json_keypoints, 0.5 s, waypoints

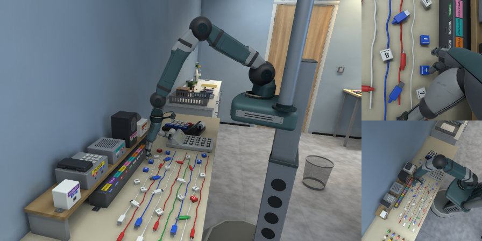R 451 217 885, -21 -51 -83, 39 74 -55, 96, tips 20 -13 123, 26 139 102, 4 113 124. Base. Camera -61 1110 1373, 40 -86 -32, -90 -43 5
{"arm": {"points": [477.0, 278.1, 984.4, 429.1, 173.8, 916.6, 473.8, 259.5, 852.5], "thumb": [20.0, -12.7, 122.9], "index": [26.3, 139.4, 101.8], "middle": [3.9, 113.4, 124.1]}, "base": [0.0, 0.0, 0.000]}

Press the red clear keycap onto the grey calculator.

{"arm": {"points": [477.1, 277.5, 972.9, 429.3, 173.0, 905.3, 473.8, 258.7, 841.0], "thumb": [20.0, -13.0, 123.1], "index": [26.2, 139.3, 101.9], "middle": [4.1, 113.4, 124.3]}}
